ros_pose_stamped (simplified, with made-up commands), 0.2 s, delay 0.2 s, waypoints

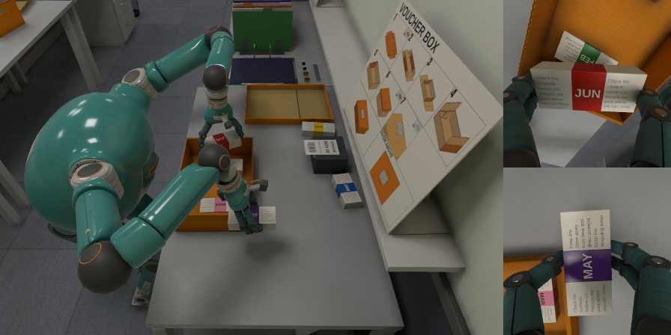R 511 -273 132, 38 1 -92, -1 -100 -1, 48, tips 0 -33 145, 12 33 146, -12 33 146. L 396 35 132, -1 0 -100, -90 -44 1, 120, tips 0 70 146, 12 -67 147, -12 -66 147. Base. Camera 516 -806 871, -2 70 -72, 100 1 -1
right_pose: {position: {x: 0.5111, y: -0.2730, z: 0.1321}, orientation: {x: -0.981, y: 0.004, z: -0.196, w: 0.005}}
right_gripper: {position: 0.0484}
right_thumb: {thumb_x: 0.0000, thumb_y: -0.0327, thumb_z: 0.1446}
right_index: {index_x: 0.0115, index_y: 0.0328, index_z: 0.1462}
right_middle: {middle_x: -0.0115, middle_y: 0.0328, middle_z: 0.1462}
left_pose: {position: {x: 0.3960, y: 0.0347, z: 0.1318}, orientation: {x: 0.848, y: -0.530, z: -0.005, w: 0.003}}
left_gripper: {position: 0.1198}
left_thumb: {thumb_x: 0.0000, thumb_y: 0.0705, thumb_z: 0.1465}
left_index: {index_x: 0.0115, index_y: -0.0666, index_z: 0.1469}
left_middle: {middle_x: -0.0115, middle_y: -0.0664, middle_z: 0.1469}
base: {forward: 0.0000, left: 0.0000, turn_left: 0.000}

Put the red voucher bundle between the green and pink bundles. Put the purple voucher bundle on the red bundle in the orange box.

right_pose: {position: {x: 0.4258, y: -0.2766, z: 0.1330}, orientation: {x: -0.981, y: -0.003, z: -0.192, w: 0.008}}
right_gripper: {position: 0.0340}
right_thumb: {thumb_x: 0.0000, thumb_y: 0.0002, thumb_z: 0.1323}
right_index: {index_x: 0.0115, index_y: 0.0048, index_z: 0.1376}
right_middle: {middle_x: -0.0115, middle_y: 0.0059, middle_z: 0.1383}
left_pose: {position: {x: 0.4064, y: -0.0561, z: 0.1312}, orientation: {x: 0.728, y: -0.686, z: 0.000, w: 0.005}}
left_gripper: {position: 0.1051}
left_thumb: {thumb_x: 0.0000, thumb_y: 0.0342, thumb_z: 0.1520}
left_index: {index_x: 0.0115, index_y: -0.0369, index_z: 0.1497}
left_middle: {middle_x: -0.0115, middle_y: -0.0346, middle_z: 0.1494}
base: {forward: 0.0004, left: 0.0003, turn_left: 0.000}
